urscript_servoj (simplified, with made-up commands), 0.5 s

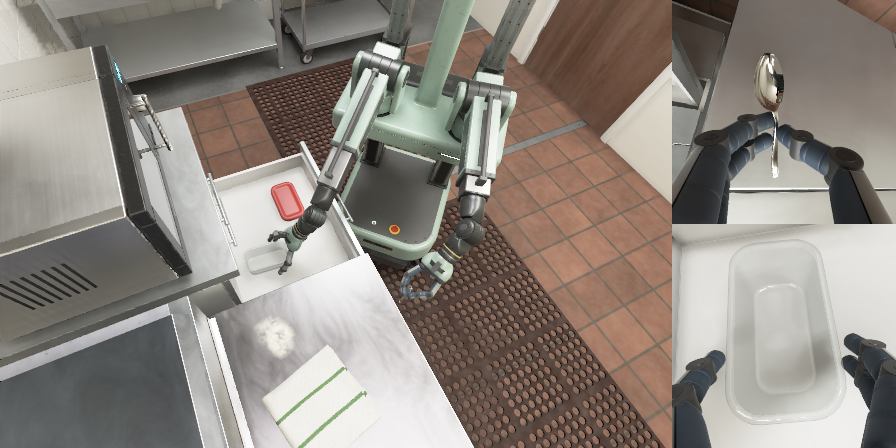R joints 5 65 105 -36 -46 159, 608 -322 41, 35 -45 -82, -79 -61 0, 114, tips 0 -67 145, 12 65 146, -12 65 146. L joints 8 80 32 41 -43 -144, 657 144 230, 69 -36 -63, 44 90 -3, 1, tips 0 1 142, 12 -15 148, -12 -18 147. Torso joints 410. Camera 1086 20 1239, -49 -14 -86, -35 94 5
right: servoj([0.0873, 1.1314, 0.105, -0.6323, -0.7942, 2.7701])
right: rq_move(24)
right: set_thumb([0.000, -0.067, 0.145])
right: set_index([0.012, 0.065, 0.146])
right: set_middle([-0.012, 0.065, 0.146])
left: servoj([0.1375, 1.3943, 0.032, 0.7154, -0.7498, -2.5161])
left: rq_move(254)
left: set_thumb([0.000, 0.001, 0.142])
left: set_index([0.012, -0.015, 0.148])
left: set_middle([-0.012, -0.018, 0.147])
set_torso([0.410])

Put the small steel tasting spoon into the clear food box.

right: servoj([0.0514, 1.2058, 0.072, -0.6035, -0.8739, 2.7482])
right: rq_move(25)
right: set_thumb([0.000, -0.066, 0.145])
left: rq_move(255)
left: set_thumb([0.000, 0.000, 0.140])
left: set_index([0.012, -0.013, 0.147])
left: set_middle([-0.012, -0.016, 0.147])
